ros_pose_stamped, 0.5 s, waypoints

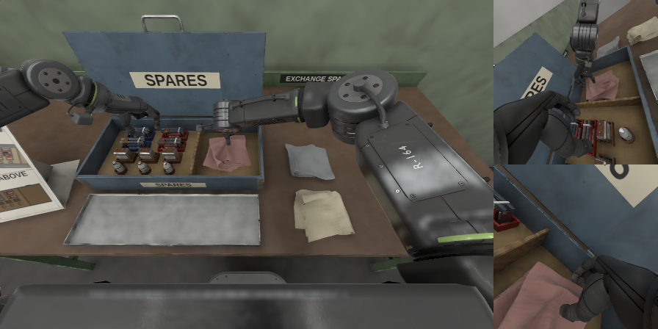R 592 66 48, -1 0 -100, 100 0 -1, 41, tips 13 12 105, 20 66 106, 5 66 105, -8 33 55, -18 33 50. L 500 281 179, 0 0 -100, -64 77 0, 40, tips 13 -13 104, 20 -66 105, 5 -66 105, -8 -34 55, -18 -33 50. Base. Head 0 55. Camera 126 2 547, 57 0 -82, 0 -100 0
right_pose: {position: {x: 0.5919, y: 0.0657, z: 0.0475}, orientation: {x: -0.708, y: -0.706, z: 0.006, w: 0.003}}
right_gripper: {position: 0.0413}
right_thumb: {thumb_x: 0.0127, thumb_y: 0.0121, thumb_z: 0.1045}
right_index: {index_x: 0.0200, index_y: 0.0661, index_z: 0.1056}
right_middle: {middle_x: 0.0050, middle_y: 0.0659, middle_z: 0.1055}
right_ring: {ring_x: -0.0084, ring_y: 0.0333, ring_z: 0.0554}
right_little: {little_x: -0.0179, little_y: 0.0330, little_z: 0.0496}
left_pose: {position: {x: 0.5005, y: 0.2812, z: 0.1788}, orientation: {x: 0.339, y: -0.941, z: 0.000, w: 0.001}}
left_gripper: {position: 0.0404}
left_thumb: {thumb_x: 0.0130, thumb_y: -0.0129, thumb_z: 0.1043}
left_index: {index_x: 0.0198, index_y: -0.0659, index_z: 0.1051}
left_middle: {middle_x: 0.0052, middle_y: -0.0659, middle_z: 0.1050}
left_ring: {ring_x: -0.0080, ring_y: -0.0343, ring_z: 0.0551}
left_little: {little_x: -0.0178, little_y: -0.0329, little_z: 0.0501}
base: {forward: 0.0000, left: 0.0000, turn_left: 0.000}
head: {pan: 0.001, tilt: 0.961}

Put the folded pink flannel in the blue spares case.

right_pose: {position: {x: 0.5701, y: 0.0553, z: 0.1251}, orientation: {x: -0.668, y: -0.744, z: 0.001, w: 0.001}}
right_gripper: {position: 0.0412}
right_thumb: {thumb_x: 0.0128, thumb_y: 0.0126, thumb_z: 0.1045}
right_index: {index_x: 0.0206, index_y: 0.0655, index_z: 0.1051}
right_middle: {middle_x: 0.0053, middle_y: 0.0664, middle_z: 0.1054}
right_ring: {ring_x: -0.0085, ring_y: 0.0340, ring_z: 0.0549}
right_little: {little_x: -0.0172, little_y: 0.0333, little_z: 0.0492}
left_pose: {position: {x: 0.5005, y: 0.2811, z: 0.1788}, orientation: {x: 0.339, y: -0.941, z: 0.000, w: 0.001}}
left_gripper: {position: 0.0408}
left_thumb: {thumb_x: 0.0129, thumb_y: -0.0123, thumb_z: 0.1047}
left_index: {index_x: 0.0198, index_y: -0.0662, index_z: 0.1051}
left_middle: {middle_x: 0.0052, middle_y: -0.0658, middle_z: 0.1050}
left_ring: {ring_x: -0.0080, ring_y: -0.0343, ring_z: 0.0544}
left_little: {little_x: -0.0177, little_y: -0.0329, little_z: 0.0501}
base: {forward: 0.0000, left: -0.0002, turn_left: 0.000}
